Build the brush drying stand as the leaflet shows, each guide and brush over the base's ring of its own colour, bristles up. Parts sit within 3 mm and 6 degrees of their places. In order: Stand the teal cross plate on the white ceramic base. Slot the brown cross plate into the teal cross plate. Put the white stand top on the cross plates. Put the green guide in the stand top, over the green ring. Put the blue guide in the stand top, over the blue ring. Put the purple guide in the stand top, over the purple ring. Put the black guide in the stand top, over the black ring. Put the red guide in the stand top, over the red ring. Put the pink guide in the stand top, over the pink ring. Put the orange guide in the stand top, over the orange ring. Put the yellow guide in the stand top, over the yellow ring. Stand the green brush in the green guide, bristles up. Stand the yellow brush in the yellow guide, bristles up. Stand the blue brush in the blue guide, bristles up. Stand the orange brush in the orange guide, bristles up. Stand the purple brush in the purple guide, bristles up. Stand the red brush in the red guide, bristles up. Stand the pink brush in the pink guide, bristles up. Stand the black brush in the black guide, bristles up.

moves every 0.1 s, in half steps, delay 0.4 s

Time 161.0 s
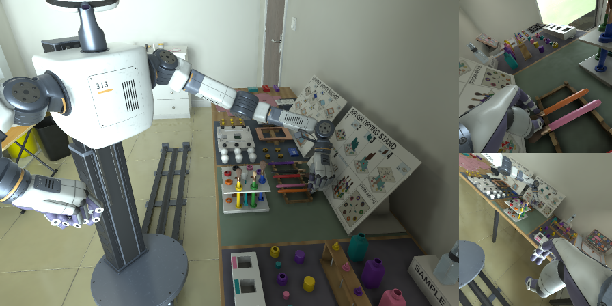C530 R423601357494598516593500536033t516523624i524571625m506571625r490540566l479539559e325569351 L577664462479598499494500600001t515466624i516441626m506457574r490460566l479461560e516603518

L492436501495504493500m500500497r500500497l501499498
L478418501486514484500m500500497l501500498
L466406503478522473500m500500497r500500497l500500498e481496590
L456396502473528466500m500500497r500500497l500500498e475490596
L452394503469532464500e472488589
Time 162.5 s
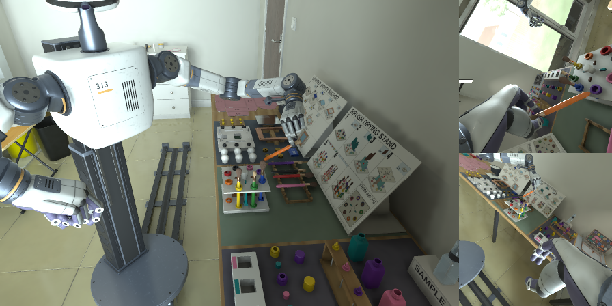C530 R423601357494598517593500536033t516523624i524571625m506571625r490540566l479539559e325569351 L553612461526583450552531579000t515464624i517442625m506456564r490459557l478459551e502598559

L388502494468534462500
L386506494468534462500e422566495
L388506494470532462500e426556492
L405512487473528467500e439548486
L434520477480522477500
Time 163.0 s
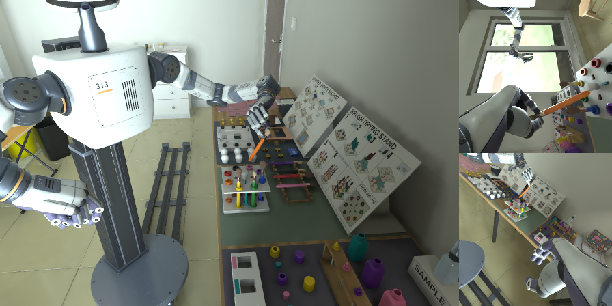C530 R423601357494598517593500536033t516523624i524571625m506571625r490540566l479539559e325569351 L527605459532554422583525550000t516464624i517442625m506455563r490457556l478458551e486610565

L463528469488514488500
L489530467
L501526476
hold
hold
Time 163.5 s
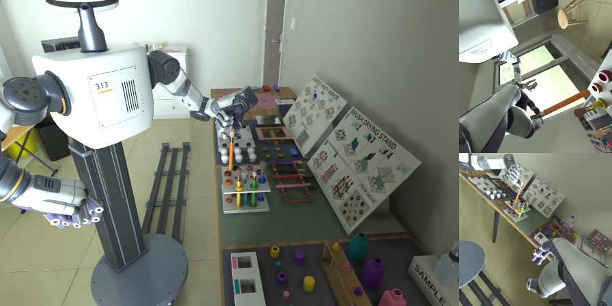C530 R423601357494598516593500536033t516523624i524571625m506571625r490540566l479539559e325569351 L501606455521523405597506523000t516464624i517442625m506455563r490457556l478458551e469625563

L500500500
hold
hold
L502504498502500498500
L504508497
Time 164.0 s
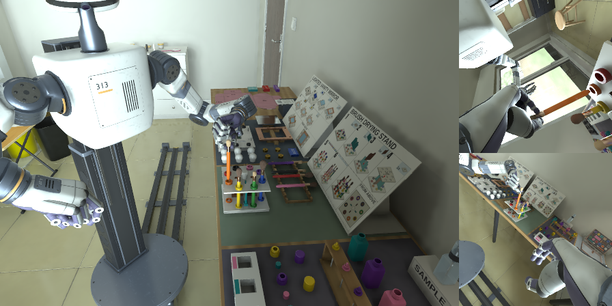C530 R423601357494598516593500536033t516523624i524571625m506571625r490540566l479539559e325569351 L499611450519521404598504521000t516464624i517442625m506455563r490457556l478458551e469627559

L504510497
L502510498
L500508500
hold
hold
hold
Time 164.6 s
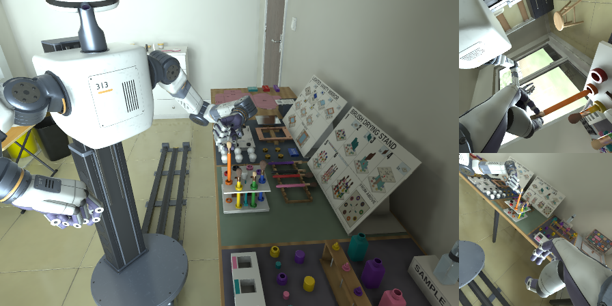C530 R423601357494598516593500536033t516523624i524571625m506571625r490540566l479539559e325569351 L500612450520522404598503521000t516464624i517442625m506455563r490457556l478458551e469628559

L500512500
L498524500
L498540500500500502500t503491498
L498552500
L500558500
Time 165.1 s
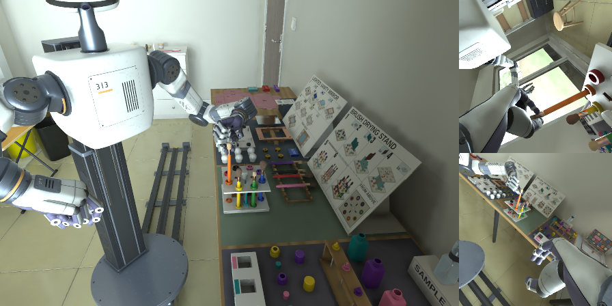C530 R423601357494598516593500536033t516523624i524571625m506571625r490540566l479539559e325569351 L500613450520522404598503521000t516464624i517442625m506455563r490457556l478458551e468628559

L500560500
L500552500
L500538500
L500526500e494500501
L500520500500500500500e496498503
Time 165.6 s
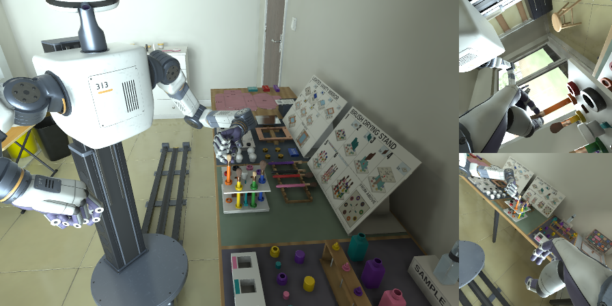C530 R423601357494598516593500536033t516523624i524571625m506571625r490540566l479539559e325569351 L500625450519522404598504521001t516464624i517442625m506455563r490457556l478458551e463630558

L498512500
hold
hold
hold
L502498502
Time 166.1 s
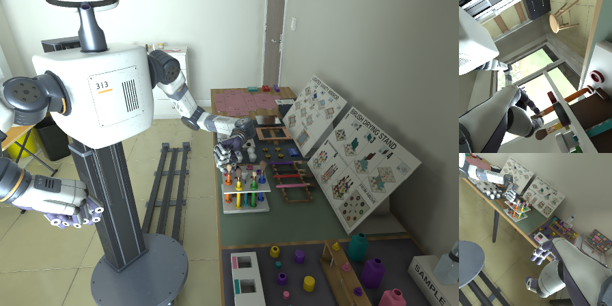C530 R423601357494598516593500536033t516523624i524571625m506571625r490540566l479539559e325569351 L500633450519521404598504521001t516464624i517442625m506455563r490457556l478458551e460632557

L502492502
hold
hold
hold
L496498499501500494500
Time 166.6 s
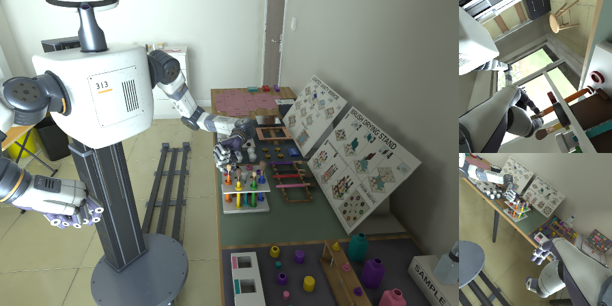C530 R423601357494598516593500536033t516523624i524571625m506571625r490540566l479539559e325569351 L500633450519522404598504521001t516464624i517442625m506455563r490457556l478458551e460632557

L496496499501500490500
L496498501501500490500
L498504500501500494500
L498508500
L500510500
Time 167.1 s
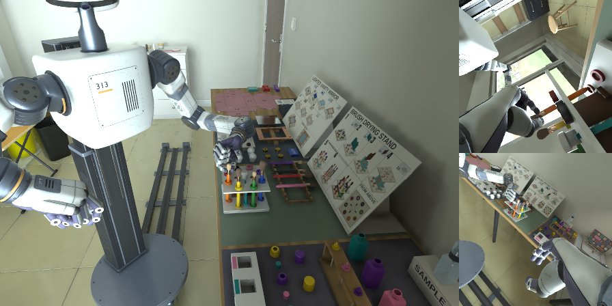C530 R423601357494598516593500536033t516523624i524571625m506571625r490540566l479539559e325569351 L499632450520522404598501521001t517464624i517442625m506455563r490457556l478458551e460631558

Lt501490497
L500502500
hold
hold
L500502500t500495499i500504499
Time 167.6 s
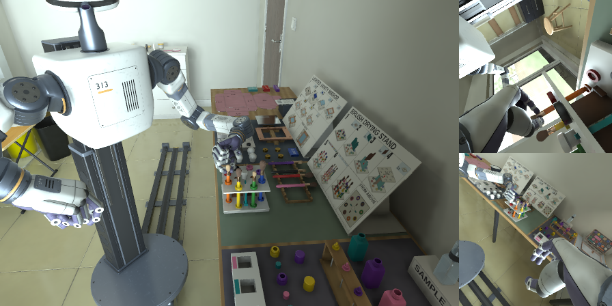C530 R423601357494598516593500536033t516523624i524571625m506571625r490540566l479539559e325569351 L499634450521521404598497521001t517464624i517442625m506455563r490457556l478458551e459631558

Lt501500500i500501500
L500502500t500502500i500498500
Lt500504500i500497500
L498500502
L497498508
L494494527i499499500m500500502r500500503l500502504
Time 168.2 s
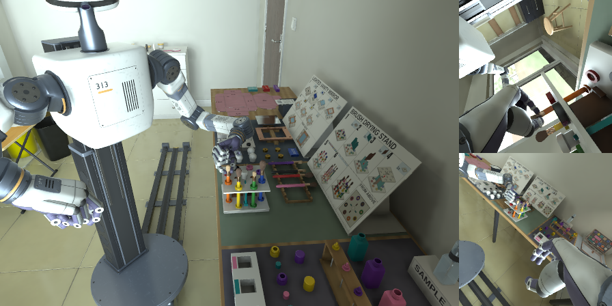C530 R423601357494598516593500536033t516523624i524571625m506571625r490540566l479539559e325569351 L499634450521521404598497521001t516465624i516442625m506455563r490457556l478458551e459631558

L494488545t499501500i499499500m500501507r500501504l500501503
L515480550507492509500i499498500m500501505r500502507l501502506
L541474549515484518500r500501504
L568474541522476529500m500501504r500500504l500500503
L586480538525470535500r500500502l500500502e550460527
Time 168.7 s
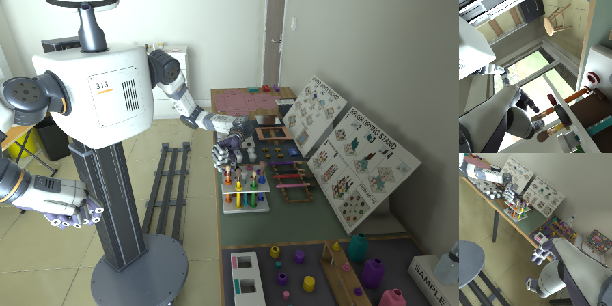C530 R423601357494598516593500536033t516523624i524571625m506571625r490540566l479539559e325569351 L498634452521521405598497521007t516469624i516439625m506455563r490457556l478458551e458631560

L591488540527468536500r500500502l500500502
L585498542527468536500m500500502r500500502
L581508547527468536500m500499502r500500502
L584516553528468538500r500501501e541454520
L585520557528468538500r500501501l501501501e545450518
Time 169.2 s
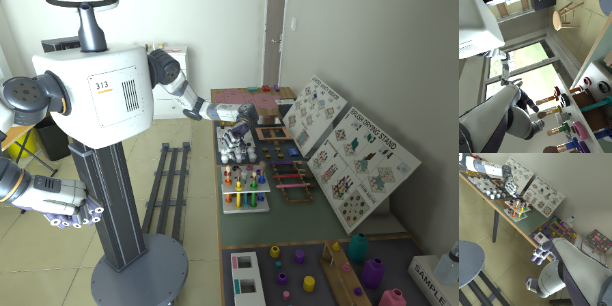C530 R423601357494598516593500536033t516523624i524571625m506571625r490540566l479539559e325569351 L511629465529539413592511536007t515469624i515436625m507457571r490459563l478460557e463623568

L583524557527468536500e546450514
L585526557527468536500e550448507
L585526555529468536500
L585524555529468536500
L585526555530468538500
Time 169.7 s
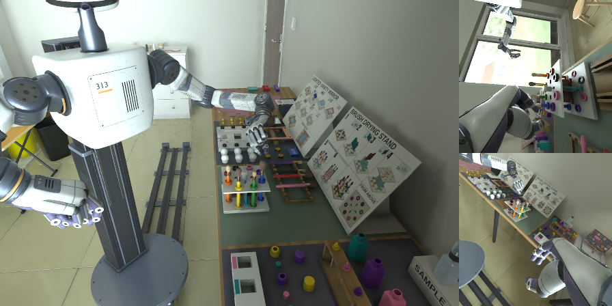C530 R423601357494598516593500536033t516523624i524571625m506571625r490540566l479539559e325569351 L533632478532570436571527565008t515469624i515436625m507457574r490460566l479461559e475611573

L587526556528468538500
L587526558527468536500
L585528557529468534500
L578532551529470534500
L560542538527470534500
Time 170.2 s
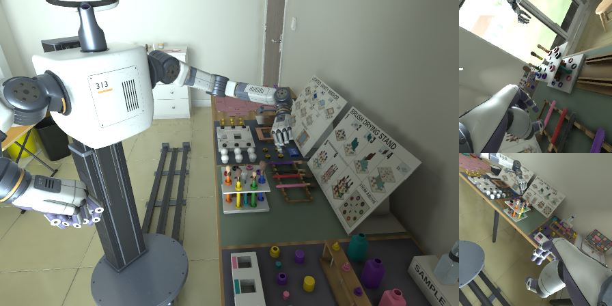C530 R423601357494598516593500536033t516523624i524571625m506571625r490540566l479539559e325569351 L555640494518592464540526588008t515469624i515436625m507457574r490460566l479461560e489598571

L538554523525472533500
L516554510520478525500
L502542502514486516500
L496524499509494507500
L498510498504498501500
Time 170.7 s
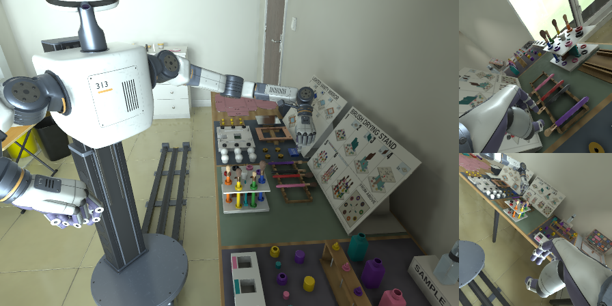C530 R423601357494598516593500536033t516523624i524571625m506571625r490540566l479539559e325569351 L574648509492599489506511599008t515469624i515436625m507457574r490460566l479461560e505596556

hold
hold
L498514498
L498526498
L496530499
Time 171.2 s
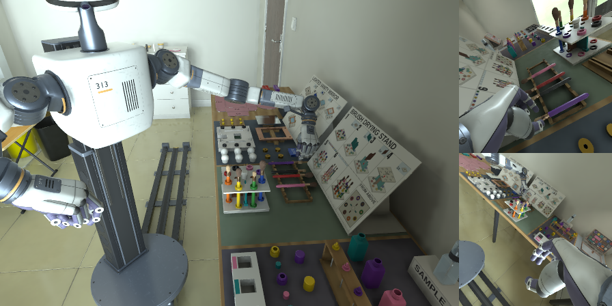C530 R423601357494598516593500536033t516523624i524571625m506571625r490540566l479539559e325569351 L575657510479598499494500600008t515469624i515436625m507457574r490460566l479461560e509598548

L496526499t499495500i500505500
L496516499
L496506501t500495500
L498500500t500495500i500505500
Lt500498499i500502499
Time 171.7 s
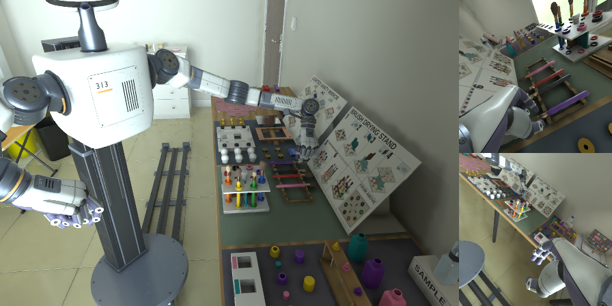C530 R423601357494598516593500536033t516523624i524571625m506571625r490540566l479539559e325569351 L575661510480598499494500600008t515469624i515436625m507457574r490460566l479461560e509600547

Lt501494498i501506498m500500499r500500499l500499499
Lt501490496i502510496m500500497r500500497l500500497
Ll501500497
L498486500m500500497r500500497l501500497
L496464501m500500497r500500497l501499497
